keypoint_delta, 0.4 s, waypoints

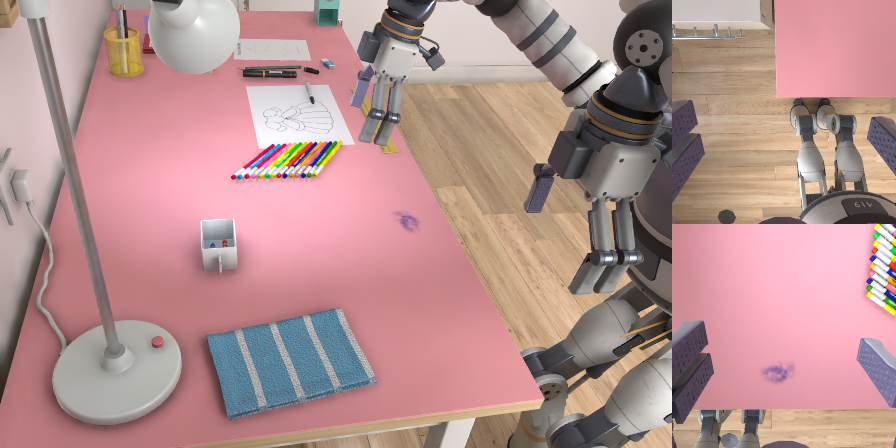R 79 456 852, -24 97 -4, -19 -1 98, 109. L 271 398 488, -6 100 0, -19 -1 98, 120. Camera 1413, 5 62 79, 100 -8 0

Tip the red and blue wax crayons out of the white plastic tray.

R459559461443475486442477486 L516505423485500494485498494
